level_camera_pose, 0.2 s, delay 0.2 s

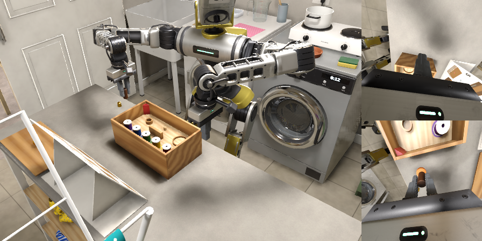R -264 681 1133, -1 100 0, -69 0 -72, 19. L 50 650 793, 0 100 0, -69 0 -72, 0. Base. Camera 852, -3 59 80, 100 5 0
R434670533499600500431500428019 L512663448500600500431500428000 B500500500

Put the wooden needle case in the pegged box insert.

R451671520500600500431500428013 L512662448500600500431500428000
